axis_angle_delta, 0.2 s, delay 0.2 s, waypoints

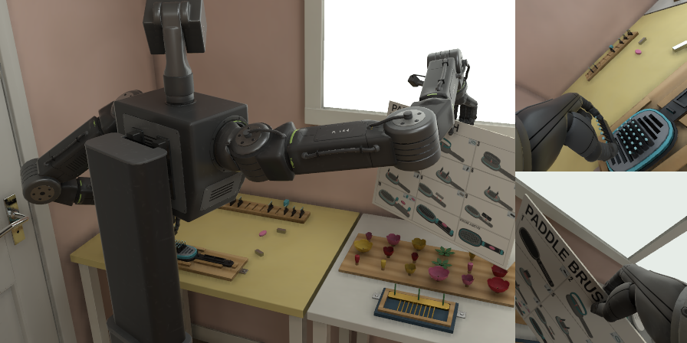R 558 -402 1283, 0 0 -100, 100 0 0, 0, tips 12 30 105, 16 42 105, 4 41 103, -11 38 102, -23 41 92. L 230 327 880, 1 0 -100, -95 -32 -1, 27, tips 13 -12 104, 12 -66 105, 5 -38 53, -9 -36 47, -18 -35 42. Base. Camera -708 -958 1758, 66 64 -40, 68 -73 -4

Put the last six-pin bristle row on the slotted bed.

right position: 0.0 0.1 0.1; rotation: 0.37 0.93 -0.01 0.4; thumb: 0.0 1.5 -0.6; index: 0.0 -1.0 -0.4; middle: 0.0 -0.1 -0.1; ring: 0.1 -0.2 -0.1; little: 0.0 0.0 0.0
left position: -1.6 -0.5 -2.1; rotation: 0.41 0.89 -0.20 0.4; gripper: 1.3; thumb: 0.2 -1.6 -0.3; index: 0.2 1.5 -0.2; middle: 0.0 0.0 0.0; ring: 0.0 0.0 0.0; little: 0.1 0.1 0.1
base: 0.0 0.0 0.0
